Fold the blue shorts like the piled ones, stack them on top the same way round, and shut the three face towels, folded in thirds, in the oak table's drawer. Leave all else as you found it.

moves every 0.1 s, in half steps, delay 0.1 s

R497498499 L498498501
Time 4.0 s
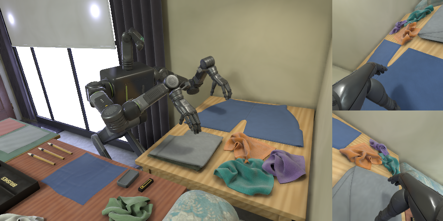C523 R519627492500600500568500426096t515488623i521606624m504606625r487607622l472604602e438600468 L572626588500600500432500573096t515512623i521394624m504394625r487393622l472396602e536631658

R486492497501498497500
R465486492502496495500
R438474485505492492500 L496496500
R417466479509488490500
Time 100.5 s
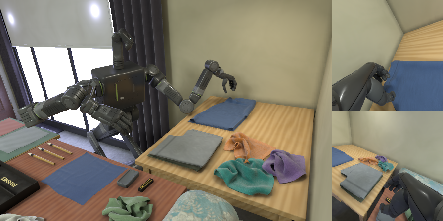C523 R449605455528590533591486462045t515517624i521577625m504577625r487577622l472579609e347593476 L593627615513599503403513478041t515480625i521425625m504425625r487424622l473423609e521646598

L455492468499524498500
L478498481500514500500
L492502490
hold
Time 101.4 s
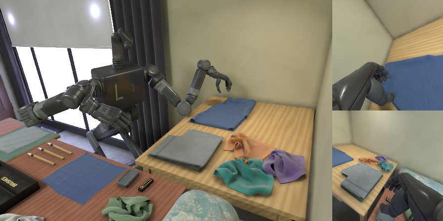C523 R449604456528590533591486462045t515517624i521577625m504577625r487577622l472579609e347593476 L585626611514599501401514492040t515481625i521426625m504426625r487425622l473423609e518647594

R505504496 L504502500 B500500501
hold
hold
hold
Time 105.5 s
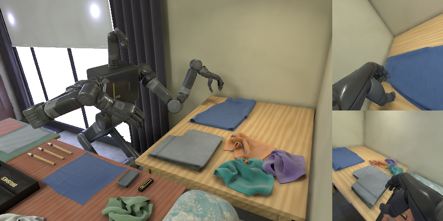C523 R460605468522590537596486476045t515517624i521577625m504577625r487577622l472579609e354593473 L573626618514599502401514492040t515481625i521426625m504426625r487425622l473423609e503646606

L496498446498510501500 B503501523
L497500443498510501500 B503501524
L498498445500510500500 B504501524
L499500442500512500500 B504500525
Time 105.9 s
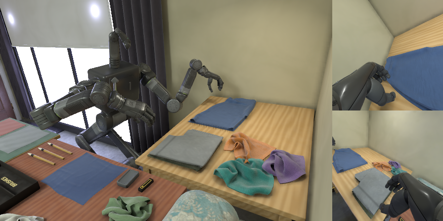C523 R472605472519590538598486484045t515517624i521577625m504577625r487577622l472579609e367593469 L573626618514599502401514492040t515481625i521426625m504426625r487425622l473423609e502646608

L496498441500512500500 B504500525
L496498439498512501500 B503500526
L496498441500510500500 B503501526
L498498441499510498500 B503501526
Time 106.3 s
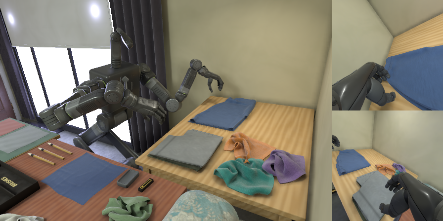C523 R481605476517590539599486490045t515517624i521577625m504577625r487577622l472579609e375593466 L573626617513599502401514493040t515481625i521426625m504426625r487425622l473423609e501645609

L498498441499512498500 B504501526
L498500439498512501500 B504501526
L498500439498512501500 B504501526
L496500441500510500500 B503500526
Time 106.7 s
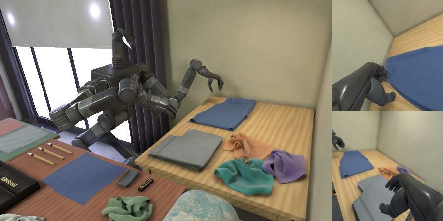C523 R494605482513590541599486498045t515517624i521577625m504577625r487577622l472579609e390593464 L573626618513599502401514492040t515481625i521426625m504426625r487425622l473423609e499644611

L496496441500512500500 B503500526
L495496442500512500500 B503500525
L497498443500512500500 B504501524
L499500447500510500500 B504501524
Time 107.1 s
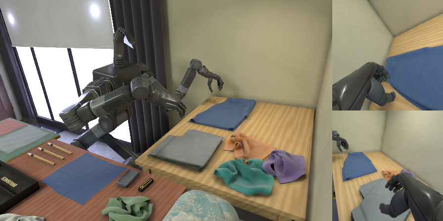C523 R502605488511590541599486505045t515517624i521577625m504577625r487577622l472579609e399593463 L573626618514599502401514493040t515481625i521426625m504426625r487425622l473423609e498644612

L499500447498510501500 B503501523
L497498449497508499500 B503500522
L496498450499510498500 B503500521
L496498452500508500500 B503500521
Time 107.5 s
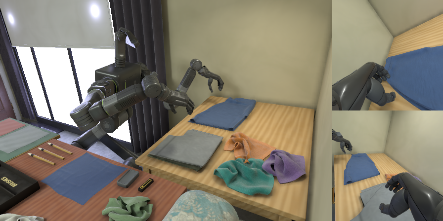C523 R512605495508590542598486512045t515517624i521577625m504577625r487577622l472579609e412593462 L573626617514599502401514492040t515481625i521426625m504426625r487425622l473423609e496643614

L498500456500508500500 B502501520
L497498458500508500500 B503501519
L498498462500508500500 B503501517
L498498462498508501500 B502500516
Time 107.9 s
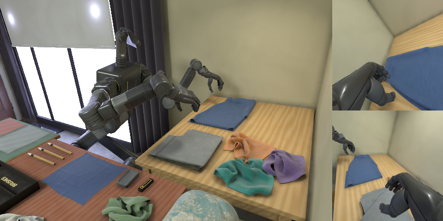C523 R518605500506590542597486517045t515517624i521577625m504577625r487577622l472579609e421593462 L573626618514599502401514493040t515481625i521426625m504426625r487425622l473423609e495642615

L499498464500506500500 B502500515
L497496469499506498500 B502500514
L498498473499506498500 B502500513
L498500477 B501500511
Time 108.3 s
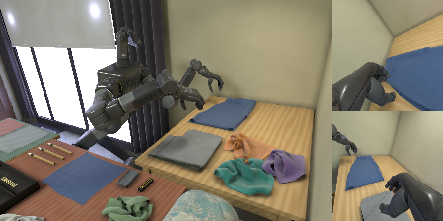C523 R523605504504590543597486521045t515517624i521577625m504577625r487577622l472579609e427593463 L573626617514599502401514493040t515481625i521426625m504426625r487425622l473423609e494642616

L496498480500504500500 B501500510
L497498482500504500500 B501501508
L499498486 B501501507
L500498489498502501500 B501500505
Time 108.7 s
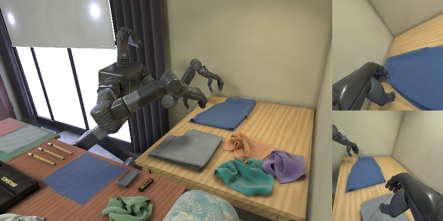C523 R526605507503590543596486524045t515517624i521577625m504577625r487577622l472579609e430593463 L573626617514599502401514493040t515481625i521426625m504426625r487425622l473423609e494641617

L498498494 B501500504
L499498496500502500500
L497498499
hold
